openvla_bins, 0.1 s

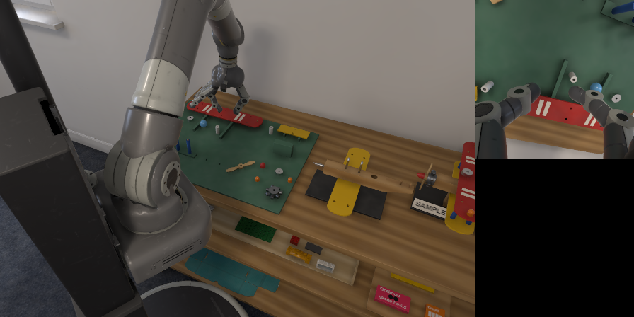R -36 -185 1285, -3 74 68, -98 -15 12, 39, tips 0 -32 176, 30 125 157, 0 30 178, -30 125 157. Base. Camera 1636, -2 -74 -67

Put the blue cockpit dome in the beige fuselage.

119 125 135 127 107 108 65 128 128 128 128 128 128 128 128 128 128 128 128 128 128 128
